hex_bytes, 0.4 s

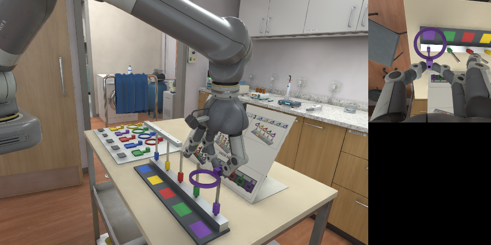R 101 254 486, 6 99 9, -55 -4 83, 9, tips 0 -18 175, 30 102 174, 0 14 177, -30 96 176. Base. Camera 431, 1 29 96, 100 -5 0

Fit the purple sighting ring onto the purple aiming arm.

80C7FC87680780780CFFF800800800800800800800800800800800800800800800
